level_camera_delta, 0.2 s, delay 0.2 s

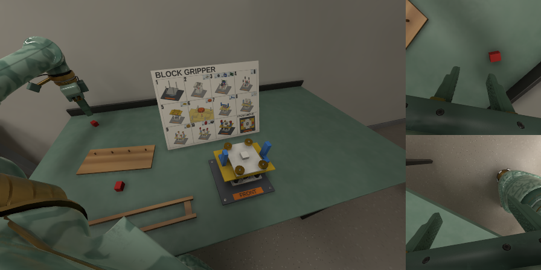R 438 248 -8, 0 100 1, -52 1 -85, 110. L -485 335 472, 1 100 -1, -62 1 78, 45. Base. Head 29 46. Camera 446, 0 72 70, 100 0 0

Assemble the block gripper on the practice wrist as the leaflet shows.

R500500500 L457545527501453501500 B500500500 E500500
